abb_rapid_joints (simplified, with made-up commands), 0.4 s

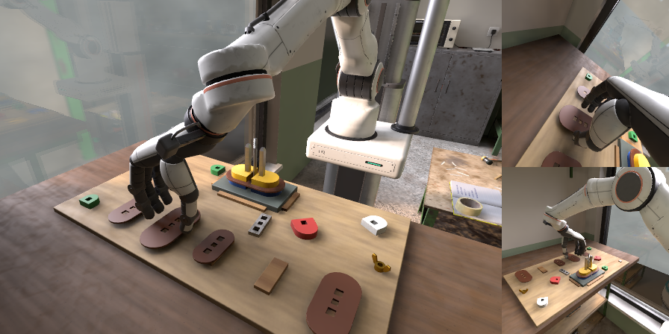R joints 2 44 68 -65 85 79, 751 -163 46, 0 -2 -100, -2 -100 2, 61, tips 21 25 177, 30 108 178, 6 108 178, -18 109 173, -39 111 155. Torso joints 459. Base. Camera 1054 184 380, -77 -44 -47, -51 86 1
MoveAbsJ [2.1,44.4,67.8,-65.2,85.4,78.8], v10, fine, tool0;
g_MoveTo 61.4;
Set_thumb [21.3,25.1,176.7];
Set_index [30.2,107.8,178.1];
Set_middle [5.9,108.0,178.0];
Set_ring [-17.7,108.7,173.0];
Set_little [-39.4,111.4,155.4];
Set_torso [458.6];
Set_base [0.0,0.0,0.0];

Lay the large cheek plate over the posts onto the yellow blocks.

MoveAbsJ [2.1,44.8,68.0,-65.2,84.8,79.5], v20, fine, tool0;
Set_index [30.2,108.2,178.1];
Set_middle [5.9,108.7,178.1];
Set_little [-39.3,111.6,155.4];
Set_base [0.0,-0.1,0.0];
